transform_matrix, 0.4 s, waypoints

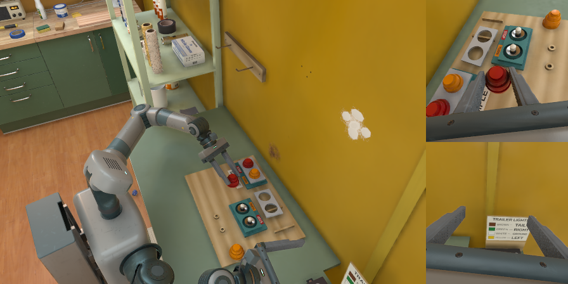R 421 -497 1230, 93 -22 -29, -25 -97 -5, 128. L 551 68 951, 17 -71 -68, -97 -23 0, 49. Base. Camera 27 -756 2064, 35 65 -68, 85 -52 -5
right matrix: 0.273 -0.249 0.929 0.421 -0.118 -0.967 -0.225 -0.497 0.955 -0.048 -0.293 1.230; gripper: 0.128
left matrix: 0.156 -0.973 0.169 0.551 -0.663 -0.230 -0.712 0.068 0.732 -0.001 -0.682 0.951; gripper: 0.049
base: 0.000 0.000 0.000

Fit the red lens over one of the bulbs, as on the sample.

right matrix: 0.272 -0.249 0.930 0.421 -0.117 -0.967 -0.224 -0.498 0.955 -0.048 -0.292 1.230
left matrix: 0.110 -0.987 0.118 0.517 -0.672 -0.162 -0.723 -0.095 0.732 0.000 -0.681 0.954; gripper: 0.041
